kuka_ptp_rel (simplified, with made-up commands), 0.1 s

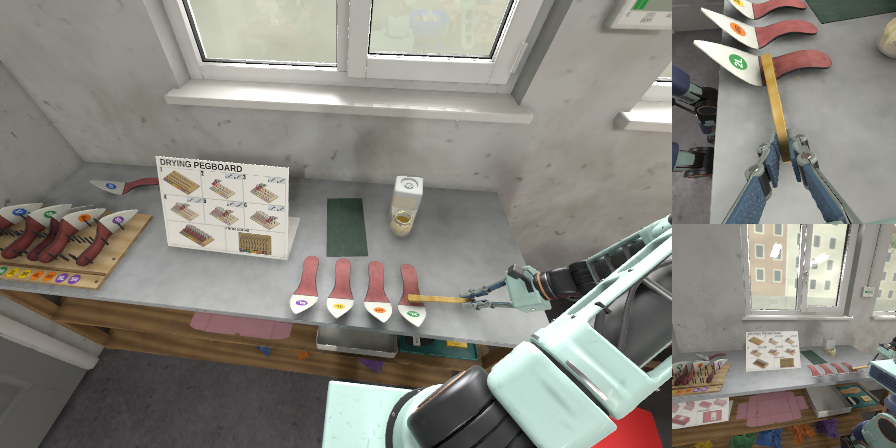R joints 54 59 6 100 32 52 8, 384 -196 33, 12 61 -78, 98 3 18, 13. Torso joints 409. Base. Head 6 49. Camera -2 143 763, 66 7 -75, 10 -99 0

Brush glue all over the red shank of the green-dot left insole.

PTP_REL {A1 0.16, A2 0.39, A3 -0.54, A4 -1.70, A5 -0.55, A6 0.94, A7 0.18}
GRIP(9.3)
